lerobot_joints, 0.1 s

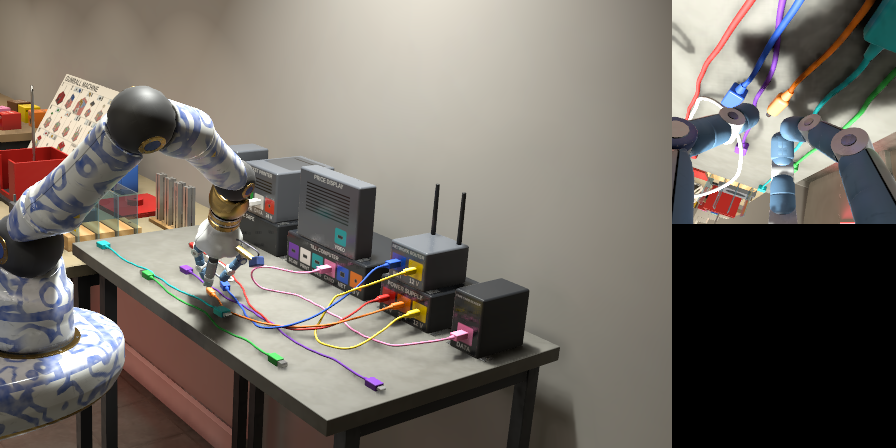R joints 76 44 82 127 -25 42 -153, 422 40 42, 8 46 -89, -99 15 -1, 13, tips 0 -30 146, 6 2 145, -7 3 146. Torso joints 414. Base. Camera -424 -1419 653, 59 75 -28, 80 -60 6
{"j1.pos": 76.3, "j2.pos": 44.4, "j3.pos": 81.6, "j4.pos": 126.8, "j5.pos": -25.4, "j6.pos": 42.0, "j7.pos": -153.0, "grip.pos": 9, "thumb_x.pos": 0.0, "thumb_y.pos": -29.6, "thumb_z.pos": 146.3, "index_x.pos": 5.8, "index_y.pos": 2.3, "index_z.pos": 145.3, "middle_x.pos": -7.3, "middle_y.pos": 2.8, "middle_z.pos": 146.0, "t1.pos": 414.2, "forward.pos": 0.0, "left.pos": 0.0, "turn_left.pos": 0.0}

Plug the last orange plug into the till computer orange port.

{"j1.pos": 74.9, "j2.pos": 45.5, "j3.pos": 80.0, "j4.pos": 127.7, "j5.pos": -27.1, "j6.pos": 40.5, "j7.pos": -152.5, "grip.pos": 7, "thumb_x.pos": 0.0, "thumb_y.pos": -29.2, "thumb_z.pos": 146.3, "index_x.pos": 3.7, "index_y.pos": 2.4, "index_z.pos": 144.6, "middle_x.pos": -3.7, "middle_y.pos": 2.0, "middle_z.pos": 144.3, "t1.pos": 413.9, "forward.pos": 0.0, "left.pos": 0.0, "turn_left.pos": 0.0}
